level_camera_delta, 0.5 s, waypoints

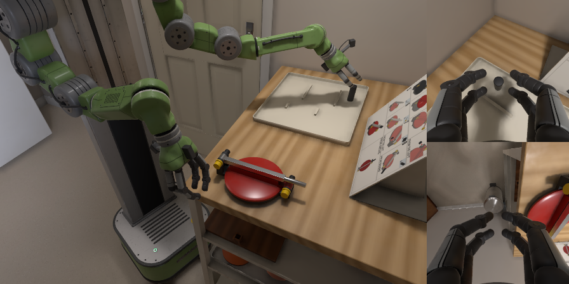R -86 547 473, 28 94 -19, 56 0 83, 13, tips 18 -15 147, 18 14 146, -18 15 147, -18 -15 147. L 507 564 1023, 71 71 1, 1 0 -100, 40, tips 18 28 146, 18 -28 146, -18 -28 147, -18 28 147. Base. Camera 671, -5 64 77, 100 7 0

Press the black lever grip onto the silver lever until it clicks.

R500500500500500500501t500500500i500500500m500500500r500500500 L513523499500500500501t500500500i500500500m500500500r500500500 B500500500
